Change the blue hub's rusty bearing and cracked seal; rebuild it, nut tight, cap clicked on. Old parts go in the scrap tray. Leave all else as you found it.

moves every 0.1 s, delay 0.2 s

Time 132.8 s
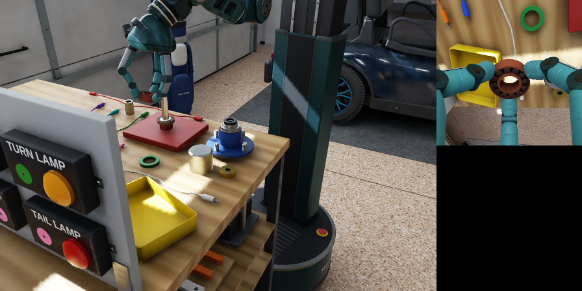C529 R461568429484597482592521532035t500475651i522513650m477513651e522531499

R500500446494486506500
R500500447494486507500
R499501450494486507500
R499501460496489505500
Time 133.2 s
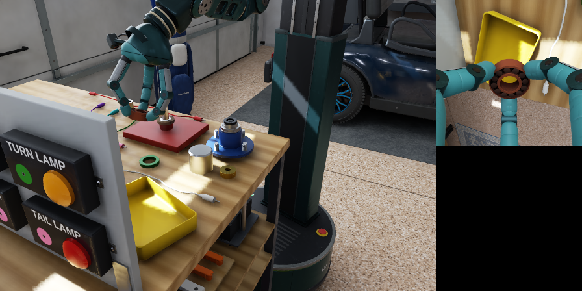C529 R461568405480594471581532549035t500475651i522513650m477513651e519523488

R500501472497492503500
R500500487
R500500497t500534479i457477465m543476463
hold
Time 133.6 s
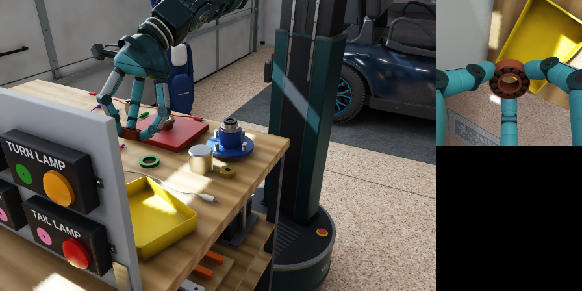C529 R461568387479590463570541559035t500475650i522513650m477513651e515509477

hold
hold
Ri457477465
R499501500i457477464m543476462
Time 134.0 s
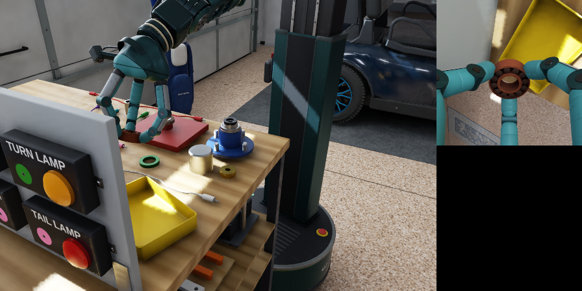C529 R461568386479590462569541559035t500475651i522513651m477513651e515508476

R500505500i457477464m543476462e500507500
R500511500i457477464m543476462e501515501
R500520501t500535478i457477464m544476462e501522501
R500524500i457477464m544476462e500521500
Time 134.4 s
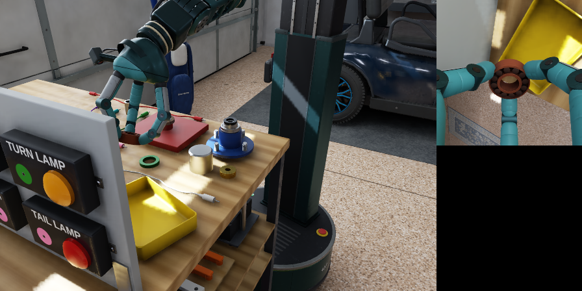C529 R461570386479590462569541559035t500475651i522513650m477513651e515509476

R500529500i457477464m544476462e499518498
R500525499i457477464m544476462e499518498
R500521500i457477464m544476462e500521500
R500520500i457477464m544476462e500522501
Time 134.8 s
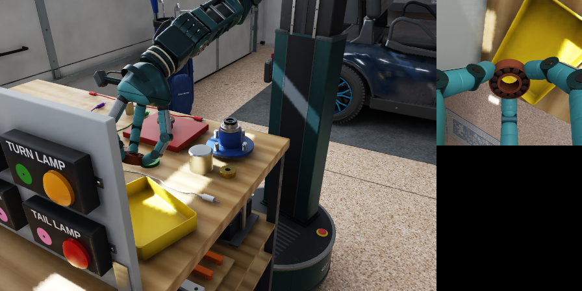C529 R461579386479590462569541559035t500475651i522513650m477513651e515517476

R500522500i457477464m544476462e500522500
R500523500i457477464m544476462e500522500
R500522500i457477464m544476462e500523501
R500521500i457477464m544476461e500523501
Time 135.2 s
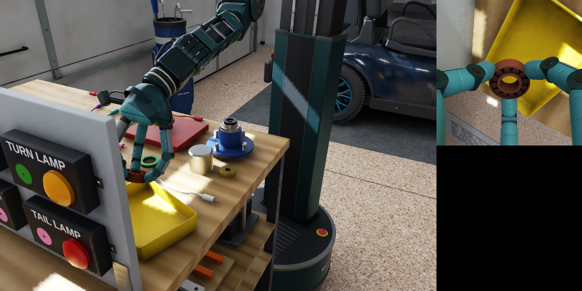C529 R461590386479590462569541559035t500475651i522513650m477513651e515526475

R500521500i457477464m544476461e500523500
R500523500i457477464m544476461e500523500
R500521500i457477464m544476461e501524501
R500516500i457477464m544476461e502527503
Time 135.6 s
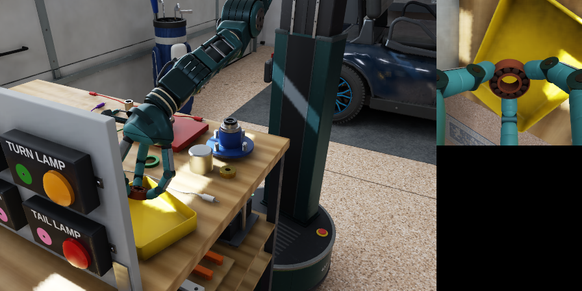C529 R461600386479590462569541559034t500475651i522513650m477513651e515536476

R500509500i457477464m544476461e501519502
Ri457477464m544476461e501506501
Ri456477464m544476461
Ri456477464m544476461
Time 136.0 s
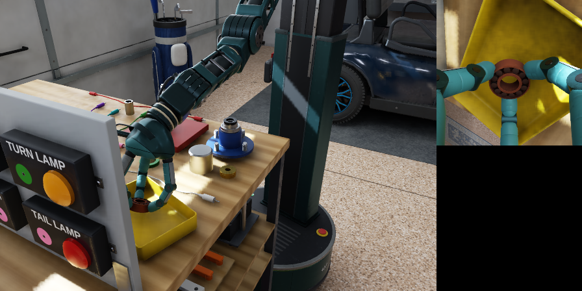C529 R461606386479590462569541559034t500475651i522513650m477513651e515546476

Ri456477464m544476461
Ri457477464m544476461
R500502500i457477464m544476461
R500506500500500501500i457477464m544476461
R500509500i456477464m544476461
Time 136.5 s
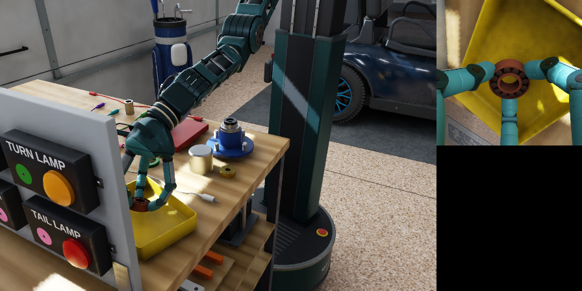C529 R461606386479590462569541559034t500475651i522513651m477513651e515546476

R501509501i456477464m544476461
R501507500t500523489i470484482m531484481
R500503500t500504498i494497498m506497498
Rt500499500i501500500m500500501
